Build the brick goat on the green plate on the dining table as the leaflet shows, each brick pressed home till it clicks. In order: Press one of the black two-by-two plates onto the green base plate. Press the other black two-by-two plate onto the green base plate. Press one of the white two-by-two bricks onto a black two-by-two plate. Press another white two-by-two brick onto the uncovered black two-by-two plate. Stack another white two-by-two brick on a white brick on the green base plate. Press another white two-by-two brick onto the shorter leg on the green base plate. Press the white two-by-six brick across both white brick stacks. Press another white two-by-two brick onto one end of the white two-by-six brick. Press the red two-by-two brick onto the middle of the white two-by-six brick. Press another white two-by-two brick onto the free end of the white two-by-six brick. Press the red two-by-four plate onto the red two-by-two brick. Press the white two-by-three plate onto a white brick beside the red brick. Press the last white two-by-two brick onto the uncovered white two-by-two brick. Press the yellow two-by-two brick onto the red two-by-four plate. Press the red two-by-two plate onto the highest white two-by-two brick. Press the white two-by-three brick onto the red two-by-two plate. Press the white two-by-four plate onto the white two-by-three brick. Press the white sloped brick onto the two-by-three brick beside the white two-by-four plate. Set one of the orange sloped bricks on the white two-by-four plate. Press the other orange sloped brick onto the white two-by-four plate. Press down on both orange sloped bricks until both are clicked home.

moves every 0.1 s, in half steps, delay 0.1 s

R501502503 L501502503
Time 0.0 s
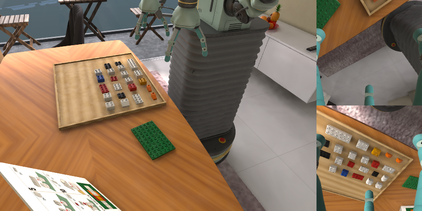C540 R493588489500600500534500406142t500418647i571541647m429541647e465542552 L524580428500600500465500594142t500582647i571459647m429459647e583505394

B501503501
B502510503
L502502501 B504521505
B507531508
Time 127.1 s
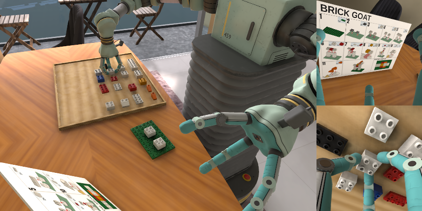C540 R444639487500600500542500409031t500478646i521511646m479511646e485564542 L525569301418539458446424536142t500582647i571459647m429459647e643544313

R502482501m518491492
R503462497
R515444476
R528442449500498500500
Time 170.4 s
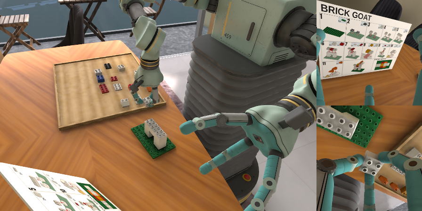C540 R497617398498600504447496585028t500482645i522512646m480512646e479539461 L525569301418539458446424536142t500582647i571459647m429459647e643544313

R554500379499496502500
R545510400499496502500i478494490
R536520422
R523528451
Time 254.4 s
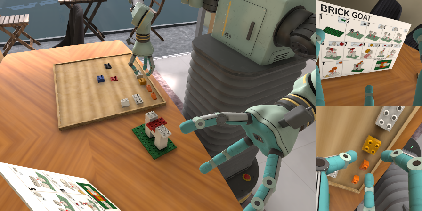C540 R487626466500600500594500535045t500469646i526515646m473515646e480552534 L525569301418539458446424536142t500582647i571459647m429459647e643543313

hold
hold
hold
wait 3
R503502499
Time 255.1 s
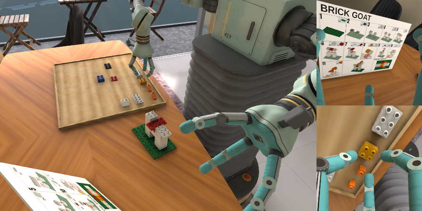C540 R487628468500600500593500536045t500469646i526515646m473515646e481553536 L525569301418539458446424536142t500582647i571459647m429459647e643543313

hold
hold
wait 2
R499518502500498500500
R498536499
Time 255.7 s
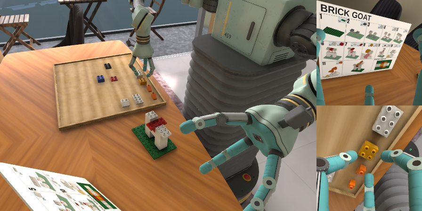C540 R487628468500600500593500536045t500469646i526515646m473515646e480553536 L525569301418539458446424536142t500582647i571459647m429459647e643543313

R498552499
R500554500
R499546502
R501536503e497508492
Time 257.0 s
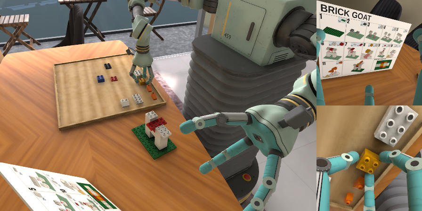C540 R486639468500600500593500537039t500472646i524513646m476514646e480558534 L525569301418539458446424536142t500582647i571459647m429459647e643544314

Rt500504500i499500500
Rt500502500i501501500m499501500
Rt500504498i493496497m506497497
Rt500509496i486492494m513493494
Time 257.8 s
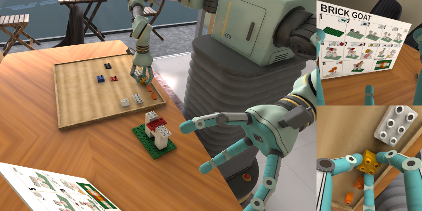C540 R487639468500600500593500537029t500480645i520509645m478512646e480558534 L525569301418539458446424536142t500582647i571459647m429459647e643544313

Rt500508496i482496492m518492492
hold
hold
R502486501
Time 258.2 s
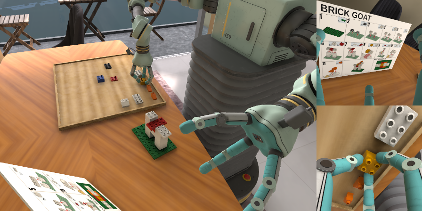C540 R487639468500600500593500537028t500481645i520509645m478511646e480558534 L525569301418539458446424536142t500582647i571459647m429459647e643544313

R501466498
R503442482500492500500i482496492m519493492
R508430460500482500500
R516430426501466498500
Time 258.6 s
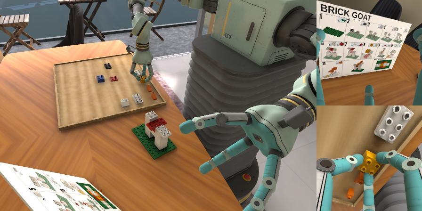C540 R486635467500600500593500537028t500481645i520509645m478511646e479556534 L525569301418539458446424536142t500582647i571459647m429459647e643544313

R522436398501450498500t500507497i481497492m519493491
R523446379503436499500
R527452372503426499500
R526456374501422498500m520495492
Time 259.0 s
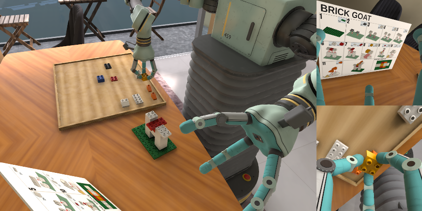C540 R489625456501600500584499554028t500481645i520510646m478511646e474549519 L525569301418539458446424536142t500582647i571459647m429459647e643544313

R526458378501420498500t500504498i481496491m521496491
R526460383501418498500t500502499m521497491
R525462387501418498500
R524462388501418498500m521498492
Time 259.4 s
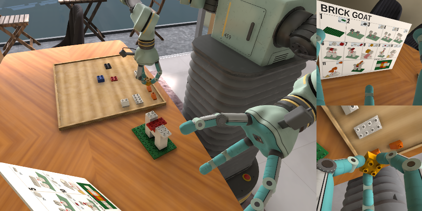C540 R493617433501600503549497587026t500484643i519511645m477510645e472542497 L525569301418539458446424536142t500582647i571459647m429459647e643544313

R523464386501418498500i481497492
R524466384500416500500t500501500m521499492
R526472378500416500500
R527478372502418501500
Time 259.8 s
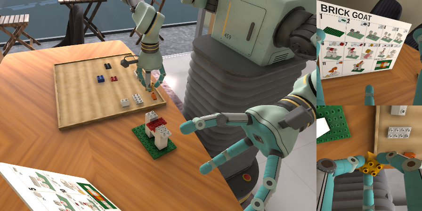C540 R497611414501600504505496600026t500483643i519511646m478510645e474536477 L525569301418539458446424536142t500582647i571459647m429459647e643544314

R528484368502422501500t500501500
R527492372500432500500
R524498382500442500500t499500500
R522510403499456502500i480497491m521499491
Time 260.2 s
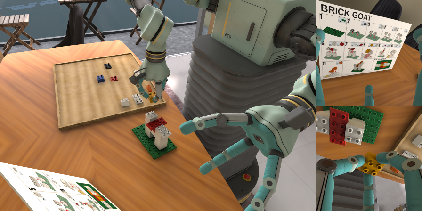C540 R501607393498600505462494592026t500483644i520511646m478511645e482533456 L525569301418539458446424536142t500582647i571459647m429459647e643544313

R518520423499470502500
R512528453497482501500
R507528475
R503522493t500506497i484491492m516492493
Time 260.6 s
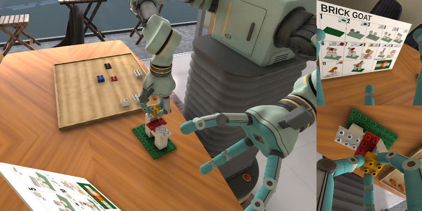C540 R504610379497600505444494583027t500483644i520511646m478511645e490535443 L525569301418539458446424536142t500582647i571459647m429459647e643544313

hold
Ri484492492
R501502503i483494492m517494493
Rm517495493
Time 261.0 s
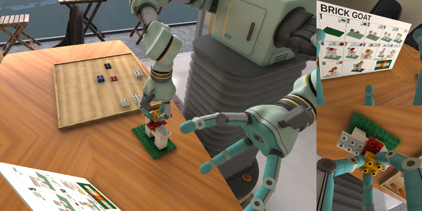C540 R504612378497600504443495582026t500483644i520509645m478509645e490537442 L525569301418539458446424536142t500582647i571459647m429459647e643544313

Ri483495492
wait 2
R500500504
hold
R500500504
Rm518496493
hold
Ri483495492
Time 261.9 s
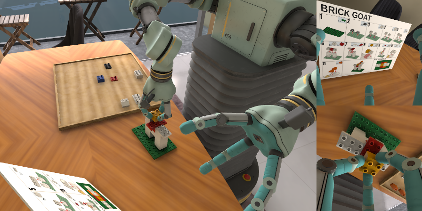C540 R504612378497600504443495582026t500483644i520509645m478509645e490537442 L525569301418539458446424536142t500582647i571459647m429459647e643544313

hold
R502502501504502502500i482496492
R503502493507506505500
R504504491507508505500
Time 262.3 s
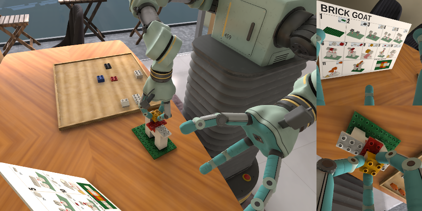C540 R504612378497600505443494582026t500484644i520509645m478510645e490537442 L525569301418539458446424536142t500582647i571459647m429459647e643544313

R503506493
R503510499
R501514503
R501516503
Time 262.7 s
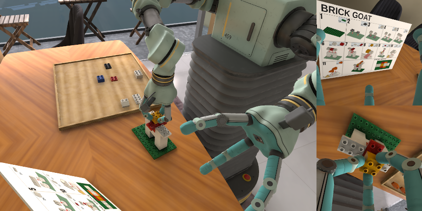C540 R504613376495600508446491584026t500484644i520509645m478510645e492537439 L525569301418539458446424536142t500582647i571459647m429459647e643544313

R501518503
R501518503t500505498m519496492
R501514503
R500510504i482496492
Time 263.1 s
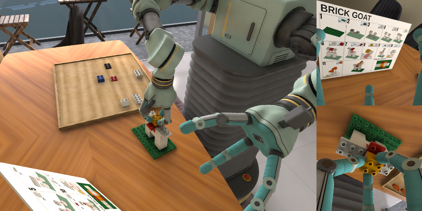C540 R504616376495600508446491584026t500484644i520509645m478510645e492538438 L525569301418539458446424536142t500582647i571459647m429459647e643544313

R499506506t500504498
hold
R501504507
R504504506
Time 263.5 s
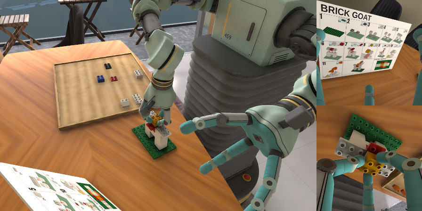C540 R504616377495600508446491584026t500484644i520510645m478510645e492539438 L525569301418539458446424536142t500582647i571459647m429459647e643544313

R503506503
R501510503
R501516503
R501520503i481496492
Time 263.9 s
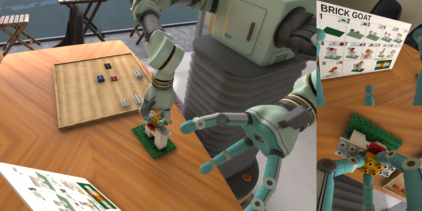C540 R504617377495600508446491584026t500484643i520510645m478510645e492539438 L525569301418539458446424536142t500582647i571459647m429459647e643544313

R501522503i482496492
hold
Rt500503499
Ri482496493m519496493
R500510504
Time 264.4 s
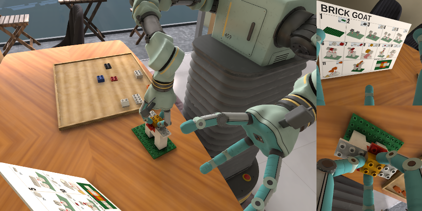C540 R504618377495600508446491584025t500484643i520510645m478510645e492540438 L525569301418539458446424536142t500582647i571459647m429459647e643543313

R500506504
R501500503
R501500503
R501500503i481496492m519496492
Rm520495492
hold
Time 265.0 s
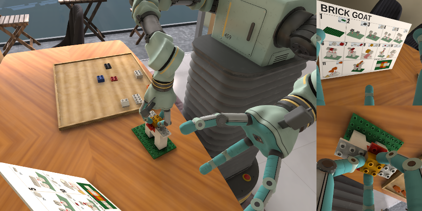C540 R504618377495600508446491584026t500484643i520510645m478511645e492540438 L525569301418539458446424536142t500582647i571459647m429459647e643543313

hold
Rt500501499i490498496m511498496
Rt500501500i499500500m501500500
Rt500498500i501501500m499501500
Rt500497500i502501500m498501500
Rt500496500i503502500m497502500
Rt500492501i504503500m496503500
Rt500491502i504504501m496504501
Rt500492502m499503501
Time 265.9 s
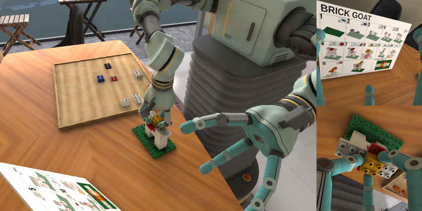C540 R504618377495600508446491584035t500479644i524512646m474512646e492540438 L525569301418539458446424536142t500582647i571459647m429459647e643544313

Rt500495502m501501501
R501502503t500497501
Rm501500500
Rt500497501
R501498503t500497501
R500486504496500498500t500496501
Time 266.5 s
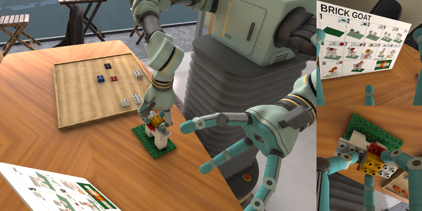C540 R504618377495600508446491584043t500472646i526515646m474515647e492540438 L525569301418539458446424536142t500582647i571459647m429459647e643544313

R500472504493500495500
R498460504490500493500
R498458504488500493500t500501500
R500462504490500493500
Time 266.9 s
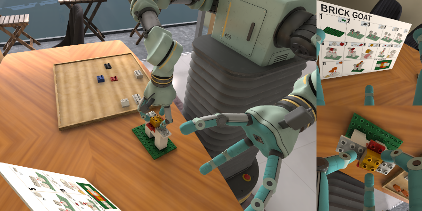C540 R504614377497600505446494584046t500468647i526515646m474515647e491538441 L525569301418539458446424536142t500582647i571459647m429459647e643544313

R501472503
R501484503
hold
hold
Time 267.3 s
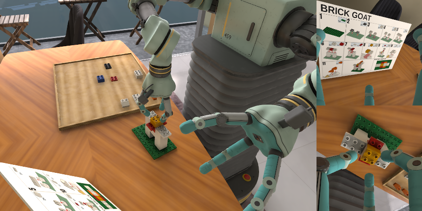C540 R504609377500600501446499584045t500469647i526515646m474515647e489535444 L525569301418539458446424536142t500582647i571459647m429459647e643544313

hold
hold
Rt500493502i507504502m493504502
Rt500477505i521512505m479512505
Rt500461503i535521503m465520503
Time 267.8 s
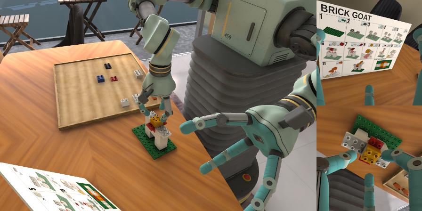C540 R504608377500600501446499584052t500466648i529517648m471517648e489535444 L525569301418539458446424536142t500582647i571459647m429459647e643544313

Rt500456498i537522498m463522498
Rt500471495i527516495m473515495
Rt500485496
hold
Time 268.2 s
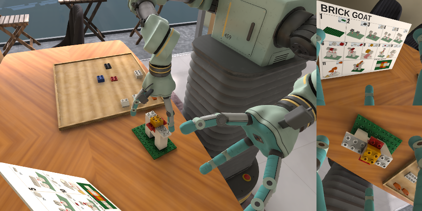C540 R504608377500600501446499584141t500421648i568539648m432539648e489535444 L525569301418539458446424536142t500582647i571459647m429459647e643544313

hold
hold
R494492515500508500500t500506500i496498500m503499500
R486484533500520500500t500513500i490494500m510495500
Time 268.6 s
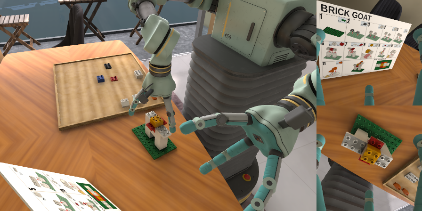C540 R504608377500600501446499584142t500418647i571541647m429540647e489535444 L525569301418539458446424536142t500582647i571459647m429459647e643544313

R470482559500538500500i490494500m510495500
R459486580500554500500t500509499i491494499m509495499
R452494592500568500500t500506500i491494500m509495500
R450502596500576500500t500505500i490494500m510494500
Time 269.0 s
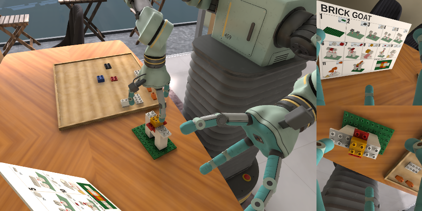C540 R499606385500600501465499594120t500432647i559534647m441534647e485533451 L525569301418539459446424536142t500582647i571459647m429459647e643544313

R452508592500580500500t500505500i489494500m510494500
R453514589500582500500t500506500i490494500m510494500
R457518584500582500500t500507500i490494500m510494500
R459520580500582500500t500508500i489494500m510494500
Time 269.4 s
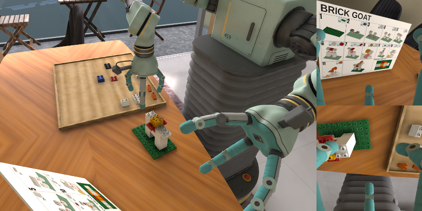C540 R491607400500600500509500600097t500439647i547527647m453527647e478534466 L525569301418539459446424536142t500582647i571459647m429459647e643544313

R462522577500582500500t500508500i489494496m510494497
R461522575502582501500t500509500i489494492m510494493
R464524574502582501500t500509500i489494487m510494489
R463522571502582501500t500509499i491495489m511494488
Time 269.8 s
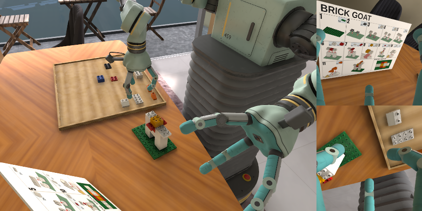C540 R485610412500600500552500586070t500449647i533519641m465520642e474537479 L525569301418539459446424536142t500582647i571459647m429459647e643544314

R464522569500584500500t500511493i497498494m504498494
R465522567500584500500t500512489i497499498m503498496
R466522568500582500500t500513488m502499499
R466522568500582500500t500511494i496497498m503498498
